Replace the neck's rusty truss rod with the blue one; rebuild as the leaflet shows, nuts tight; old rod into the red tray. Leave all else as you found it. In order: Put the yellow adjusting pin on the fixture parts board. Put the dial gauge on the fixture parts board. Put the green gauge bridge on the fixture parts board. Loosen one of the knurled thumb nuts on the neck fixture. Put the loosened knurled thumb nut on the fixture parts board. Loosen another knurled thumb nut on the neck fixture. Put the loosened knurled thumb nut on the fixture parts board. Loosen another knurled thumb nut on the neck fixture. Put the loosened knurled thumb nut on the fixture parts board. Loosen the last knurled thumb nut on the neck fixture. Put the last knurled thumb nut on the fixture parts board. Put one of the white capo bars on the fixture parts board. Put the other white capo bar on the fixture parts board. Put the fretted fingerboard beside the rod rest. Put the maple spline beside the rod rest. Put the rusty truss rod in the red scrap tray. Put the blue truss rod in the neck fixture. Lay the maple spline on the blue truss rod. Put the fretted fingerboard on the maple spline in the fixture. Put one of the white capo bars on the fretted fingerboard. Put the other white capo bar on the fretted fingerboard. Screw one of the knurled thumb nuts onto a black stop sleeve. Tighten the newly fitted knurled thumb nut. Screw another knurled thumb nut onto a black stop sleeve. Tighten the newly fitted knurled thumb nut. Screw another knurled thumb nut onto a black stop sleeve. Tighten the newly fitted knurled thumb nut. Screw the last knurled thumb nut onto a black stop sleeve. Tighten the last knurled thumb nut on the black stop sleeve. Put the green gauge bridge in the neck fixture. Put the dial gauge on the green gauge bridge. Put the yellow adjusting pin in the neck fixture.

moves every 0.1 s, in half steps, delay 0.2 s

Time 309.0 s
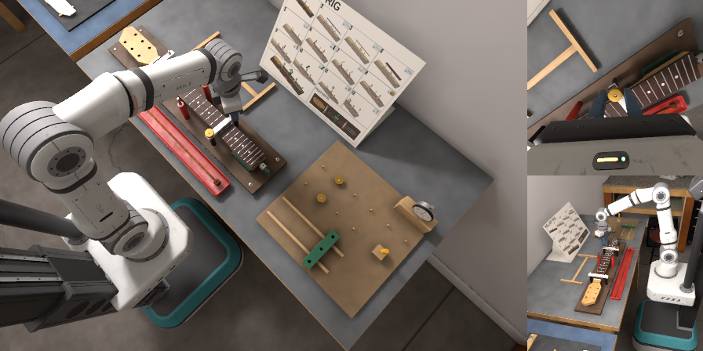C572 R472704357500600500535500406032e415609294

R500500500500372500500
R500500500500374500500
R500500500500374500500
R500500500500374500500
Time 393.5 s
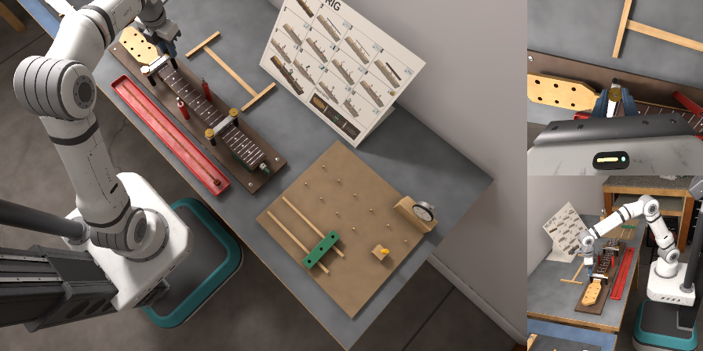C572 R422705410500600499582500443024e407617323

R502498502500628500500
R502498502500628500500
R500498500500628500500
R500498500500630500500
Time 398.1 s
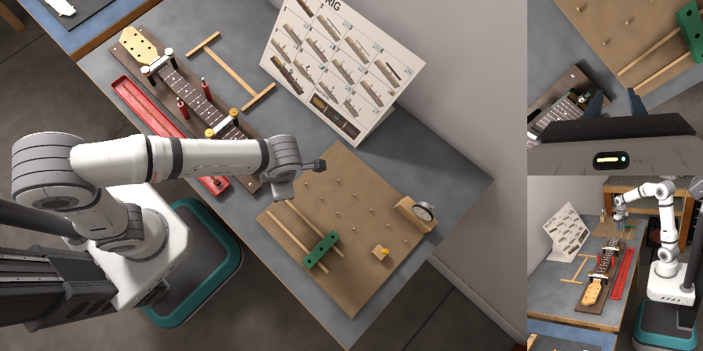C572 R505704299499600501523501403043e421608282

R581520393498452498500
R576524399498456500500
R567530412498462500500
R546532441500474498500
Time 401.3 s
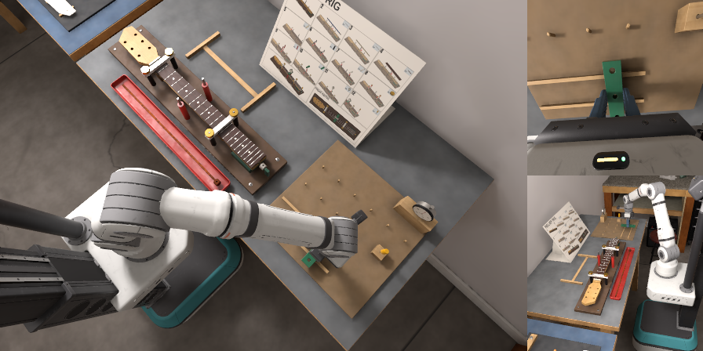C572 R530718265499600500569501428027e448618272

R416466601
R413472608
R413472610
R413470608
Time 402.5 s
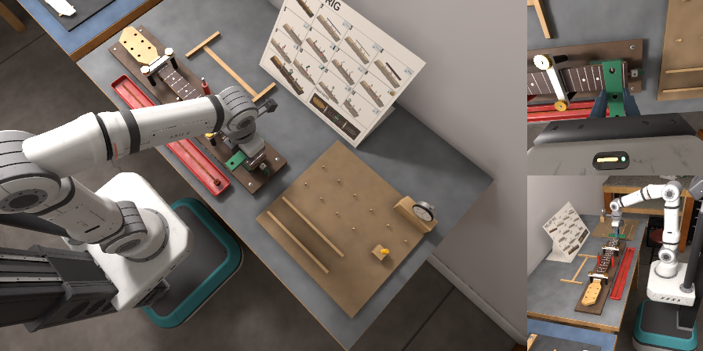C572 R479699327500600499569499428027e406606281

R411470610
R411472610
R413474608
R418478603
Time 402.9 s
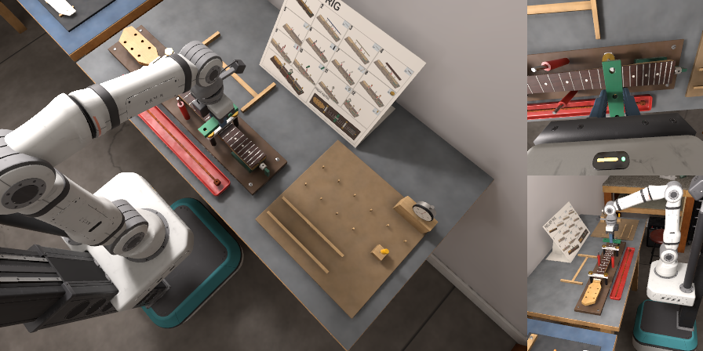C572 R461693349500600499569499428027e403606281

R426486594
R447502568
R470514539
R488512515
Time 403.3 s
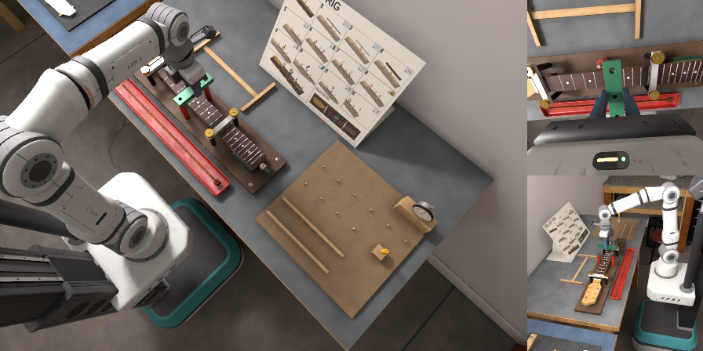C572 R445689369500600499569499428027e405607287

R497506506
hold
hold
hold
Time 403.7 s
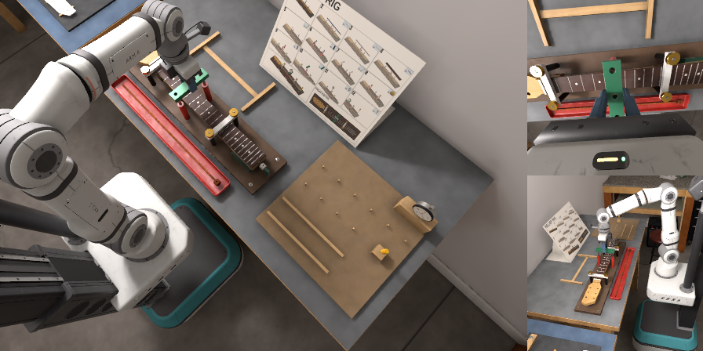C572 R443691372500600499569500428027e406607290

R500504500
R500508500
R500510500
R500510500
R500510500
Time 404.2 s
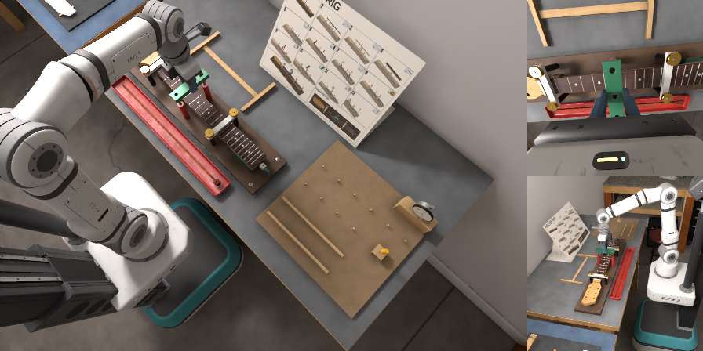C572 R443692372500600499569500428027e406607291

R500510500
R500514500
R500512500
R500510500
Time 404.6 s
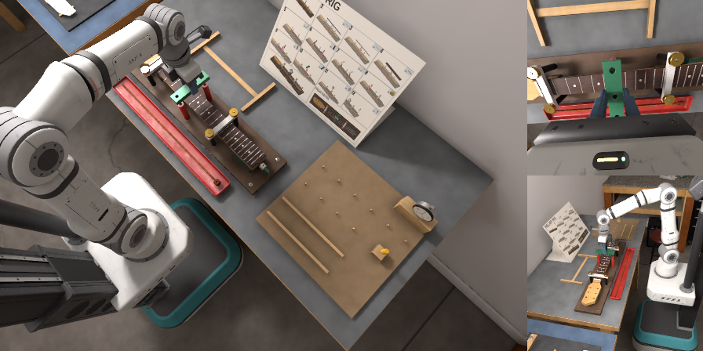C572 R443695372500600499569500428027e406607291

R500510500
R500510500
R500510500
R500510500
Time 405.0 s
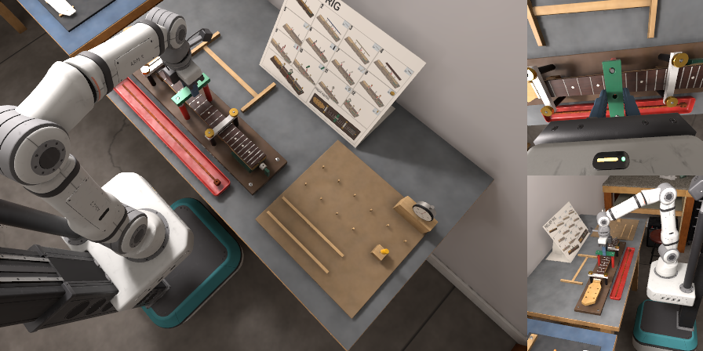C572 R443697372500600499569500428027e406607292

R500512500
R500512500
R500510500
hold
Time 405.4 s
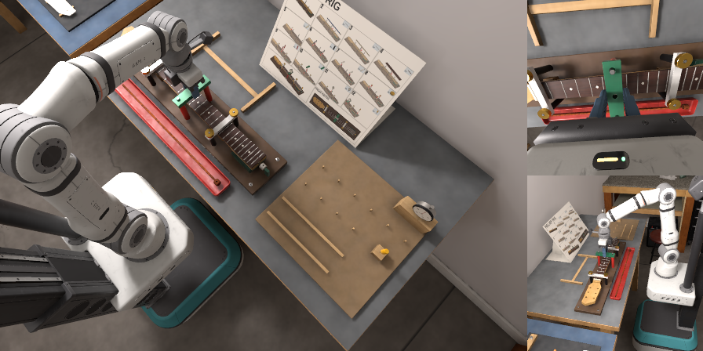C572 R443700372500600500569500428027e407607293

hold
R500500500
hold
R500500500500500500513
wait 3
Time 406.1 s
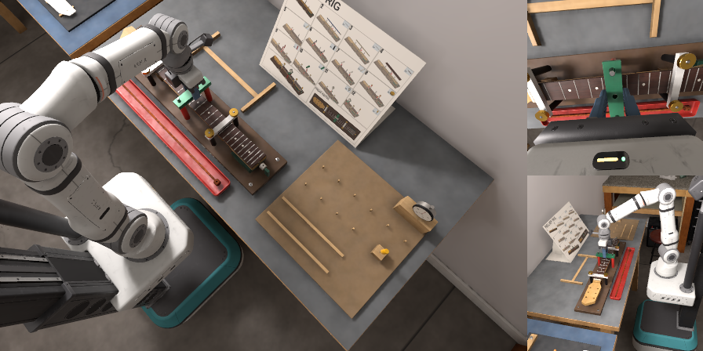C572 R443701372500600499569500428027e407608293

hold
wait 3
R502484500
R508466495
R526448483500500498500
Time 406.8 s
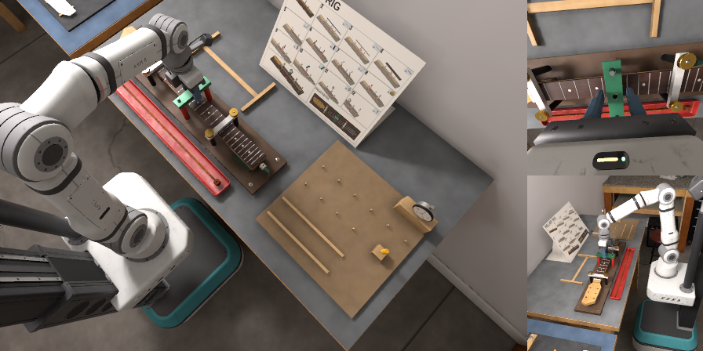C572 R443701372500600499569500428040e407608293

R551442470500500496540
R583456453501498494540
R608480440501498492540
R619494431501500490540
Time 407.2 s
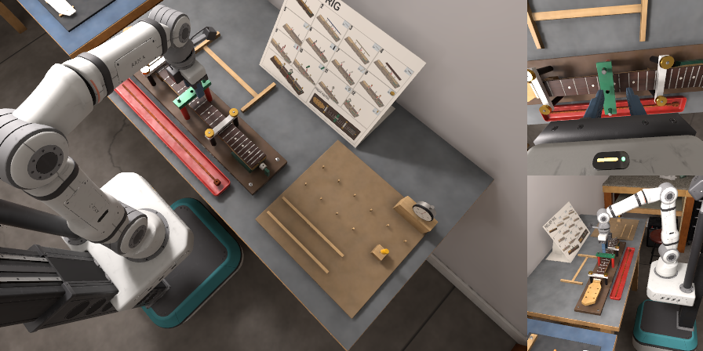C572 R448692369501600500569499428040e406607290

R621498431501500490500
R619498431501498488500
R622500433501498488500
R622500433501500488500
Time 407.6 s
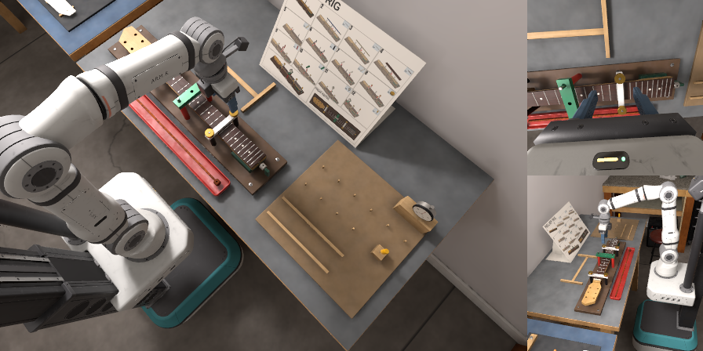C572 R471689356506600501570496428070e408607287

R621500431501500490500
R621500431501500490500
R622500433501498490500
R622500433501498488500
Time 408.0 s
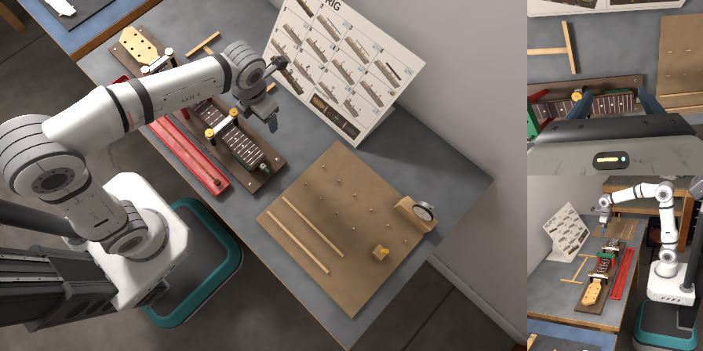C572 R496689342513599502570493429083e415608288

R621498431501500488500
R621498431501500488500
R622500433501500488500
R622500433501500490500
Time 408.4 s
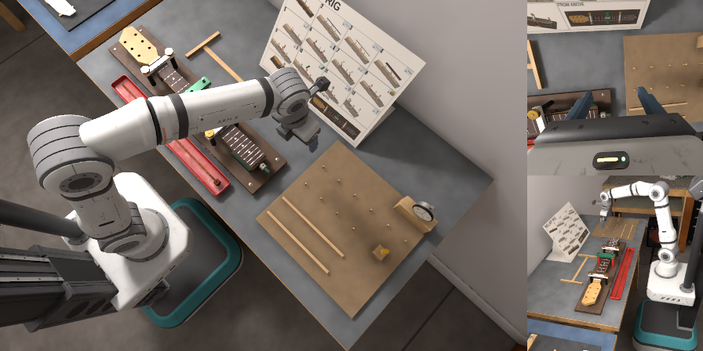C572 R520688328520598504570489429083e426610289

R622500433501498490500
R622500433501498490500
R622500433501500488500
R621500431501500488500
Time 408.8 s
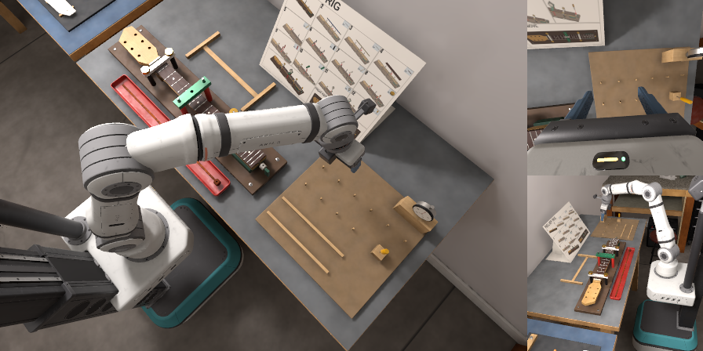C572 R545688315526596505569485430083e441615288

R624500433501500488500
R624500433501498490500
R620500433501498490500
R612506438501500490500
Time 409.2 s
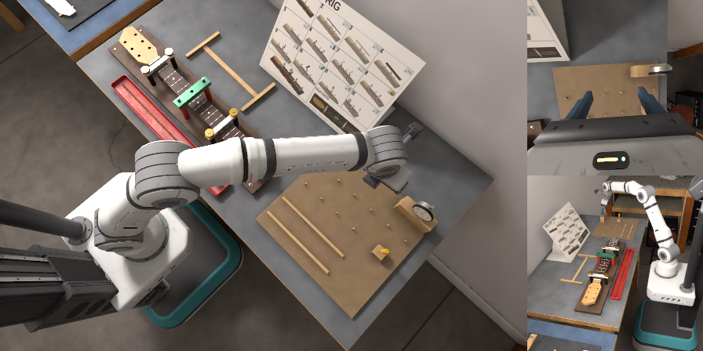C572 R569688301532594506569481430083e458625285

R601512445501500490500
R571522464501500492500
R538526480
R513514495
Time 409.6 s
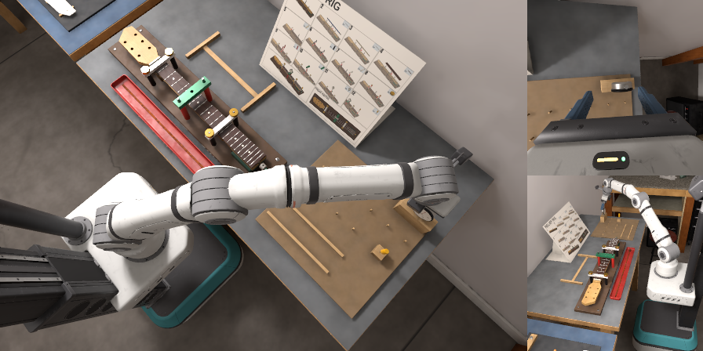C572 R592689288538592507568478430083e477643280

R506504497
hold
hold
R500512500
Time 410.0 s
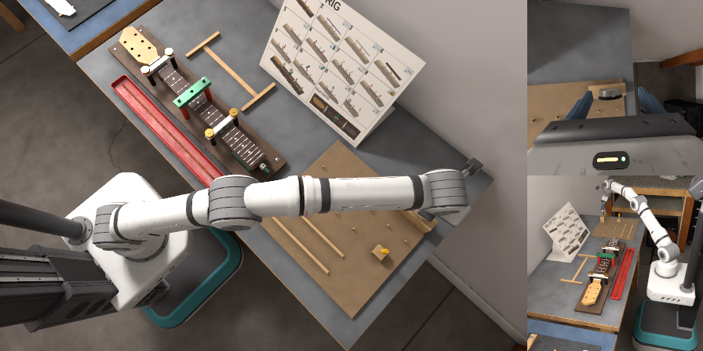C572 R597692285540592507568477430083e481648279

R500526500
R500546500
R500556500
R500552500
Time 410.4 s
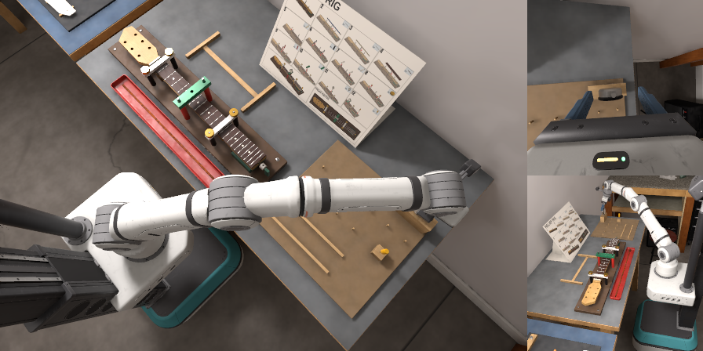C572 R597695285540592507568476430083e481648279

R498536500
R498520500
R500510500
hold
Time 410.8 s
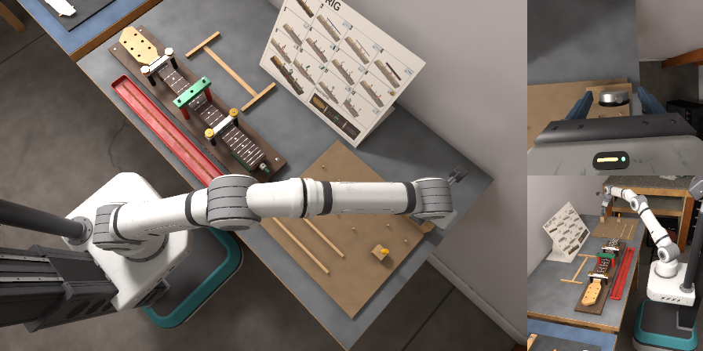C572 R597705285540591507568476430083e481647279

hold
R498498500500500500460
R500500500500500500460
R500502500500500500460
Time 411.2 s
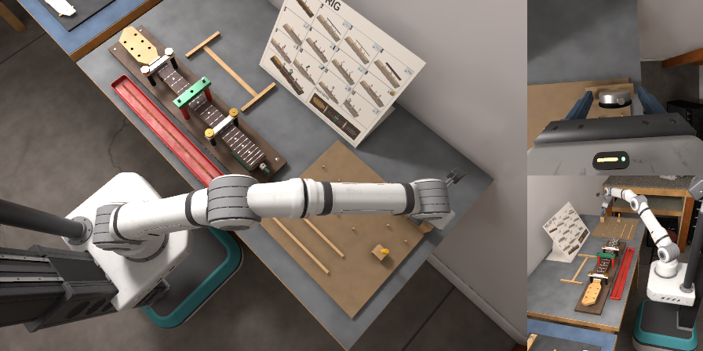C572 R597706285540591507568476430083e481647279

R500502500500500500460
R500500500500500500460
R500498500500500500460
R500498500500500500490
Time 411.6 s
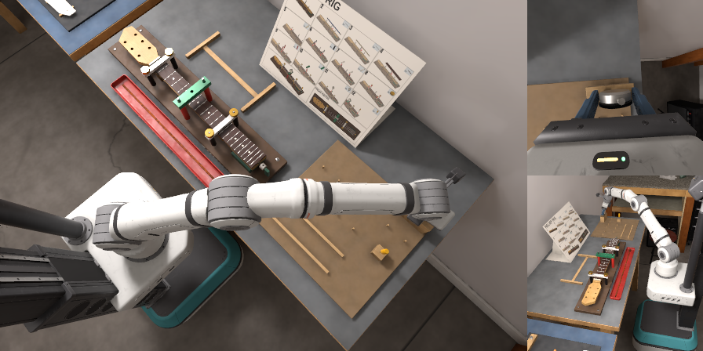C572 R597707285540592507568476430055e481647279

R498498500500500500490
R498498500500500500490
hold
R500498500
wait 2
R500484498
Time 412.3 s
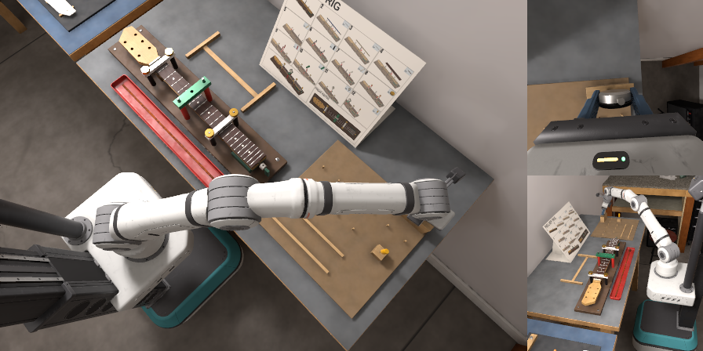C572 R597706285539592507568476430054e481647279

R500466498
R498450500
R498440500
R494422503
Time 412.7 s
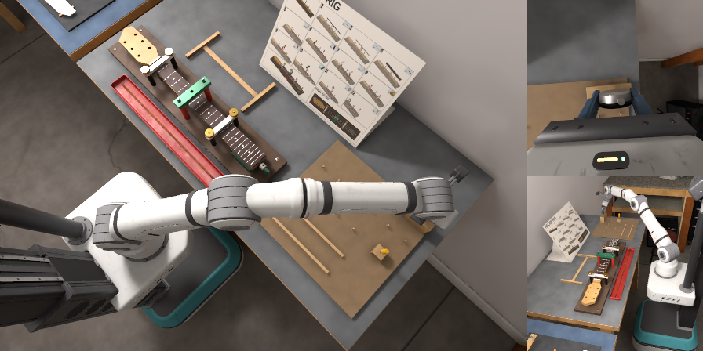C572 R597702285539592507568476430054e481648279

R483410510
R451422529
R417444547
R390468562
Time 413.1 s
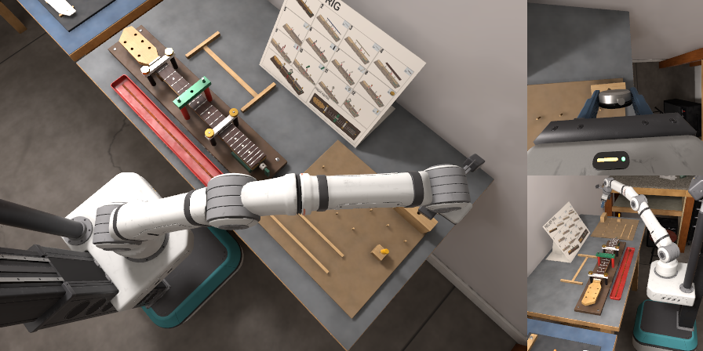C572 R595686287540592507568476430054e480647279

R378484567
R375496572
R373494572
R373494570
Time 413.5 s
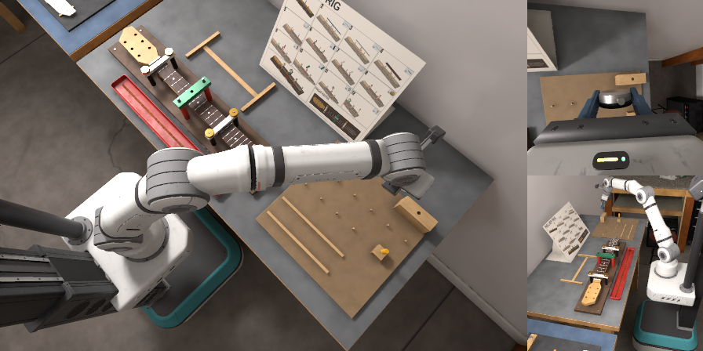C572 R573681299540591507567476430054e460626283

R375494570
R375496570
R375494572
R377494571
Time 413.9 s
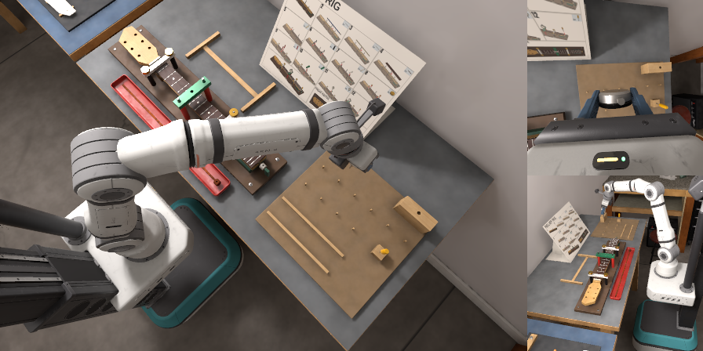C572 R547680314540591507567476430054e437613286

R377494571
R377496571
R375494572
R375494572
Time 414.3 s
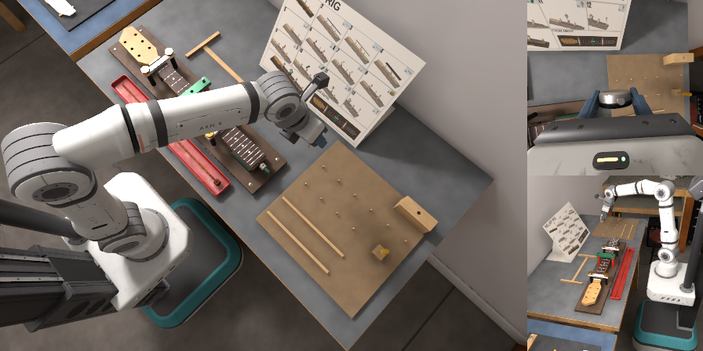C572 R521679328540591507567476430054e417608285

R377494571
R377494571
R377494573
R375494574
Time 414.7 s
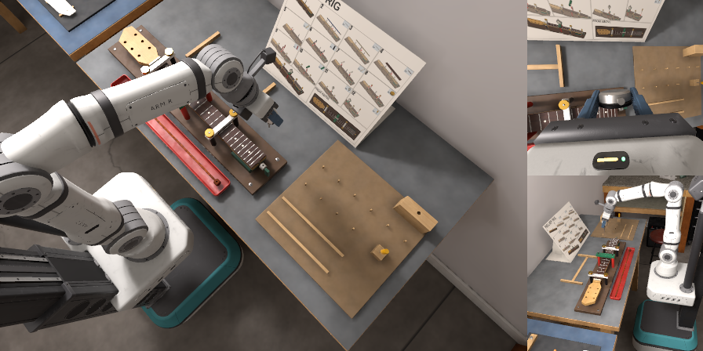C572 R496678342541591507567475430054e403606280

R375494574
R377494573
R377496571
R383500569
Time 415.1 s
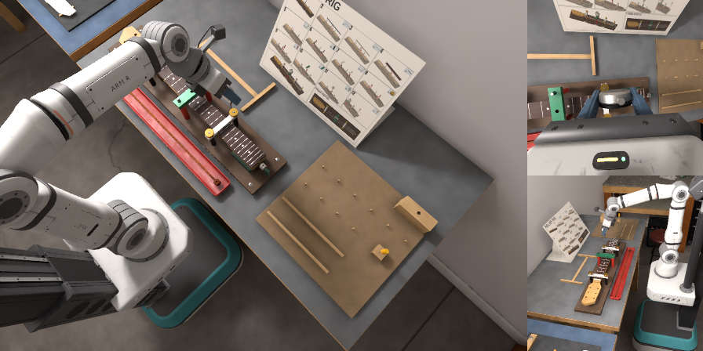C572 R470677357541591507567475430054e398606275

R394504564
R426514546
R459522527
R485516512
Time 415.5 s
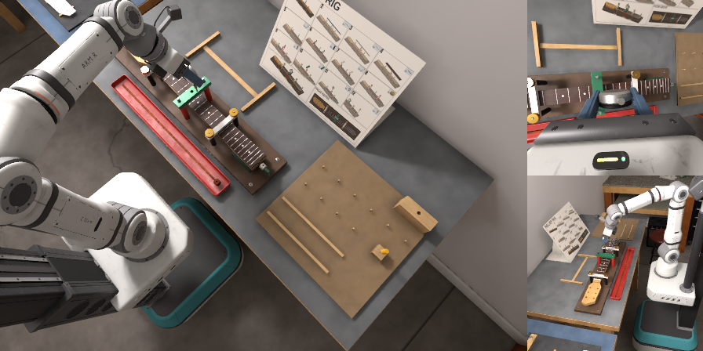C572 R447678370541591507567475430054e399606276

R494506505500500502500
R500500502
hold
hold
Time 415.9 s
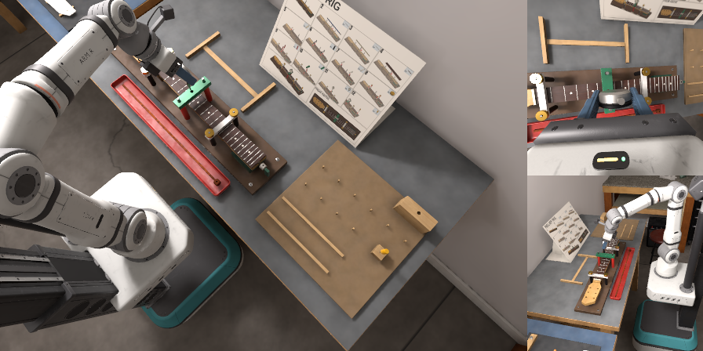C572 R444681372540591507568476430054e400606279

hold
R500500500
R500502500
R500506500
R500506500
R498506500
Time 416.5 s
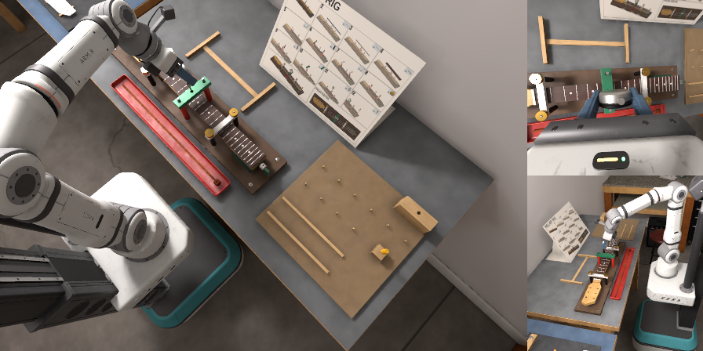C572 R444681372540592507568476430054e400606279

R498508500
R500510500
R500510500
R500510500
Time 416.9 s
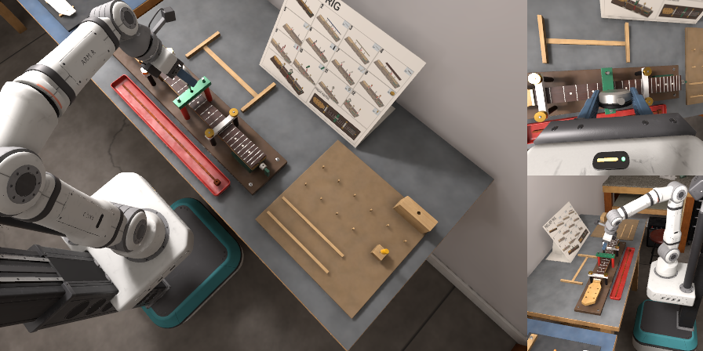C572 R444682372540591507568476430054e400606279

R500510500
R500510500
R500510500
R500510500
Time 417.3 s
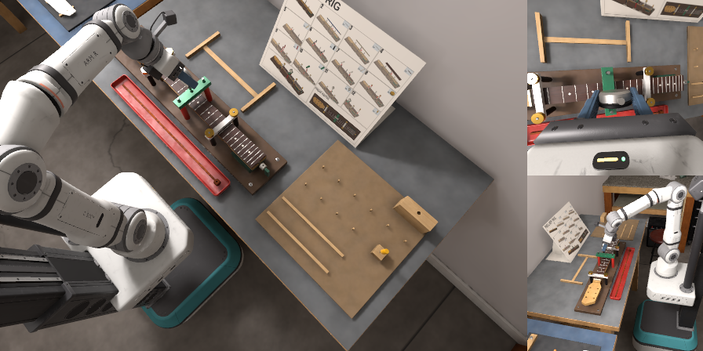C572 R444685372540591507568476430054e400606280

R500510500
R500510498
R500510498
R500510500
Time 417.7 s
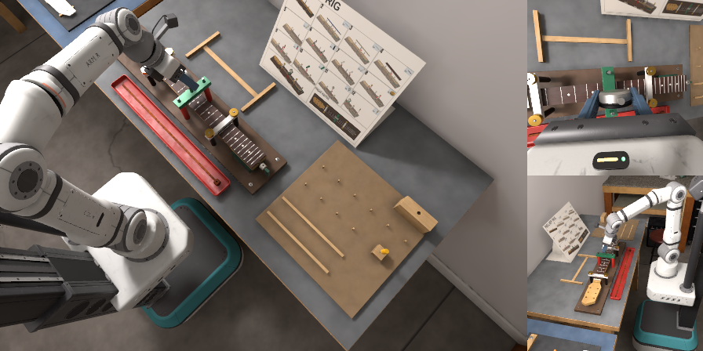C572 R444687372540592507568476430054e400606281

R500510500
R498510500
R500510500
R500510500
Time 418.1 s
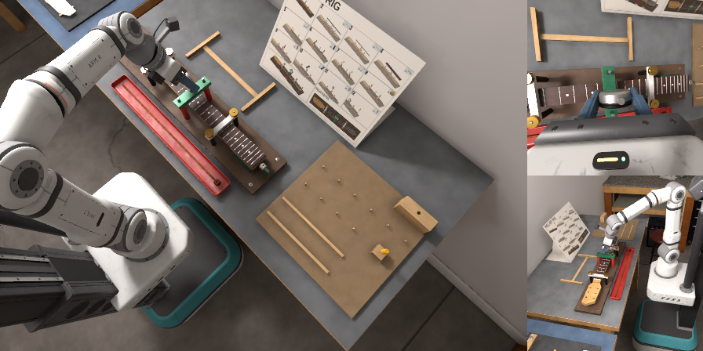C572 R444689372540592507568476430054e401606281

R500510500
R500510500
R500510500
R500506500
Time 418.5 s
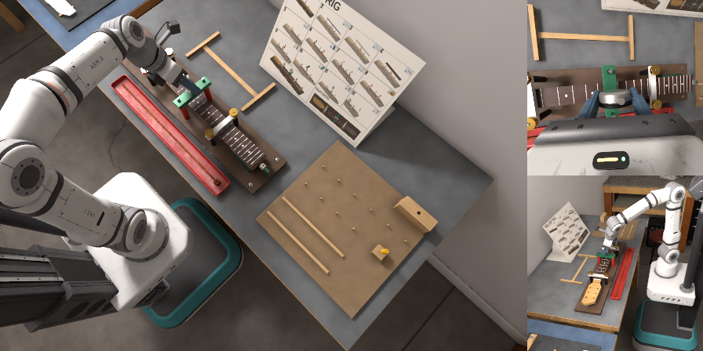C572 R444692372540592507568476430054e401606282

R500502500
hold
hold
R500500500500500500525
hold
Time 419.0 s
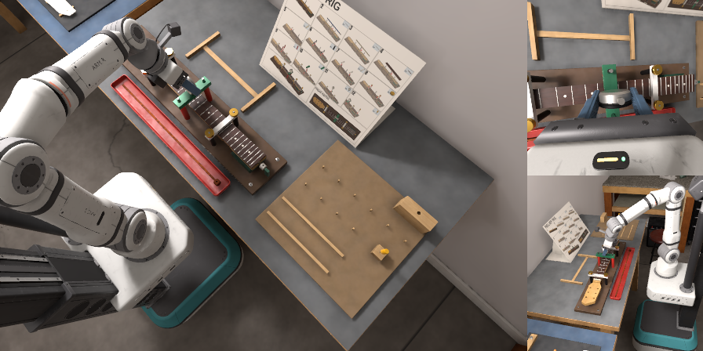C572 R444693372540591507568476430054e401606283

hold
hold
hold
hold
hold
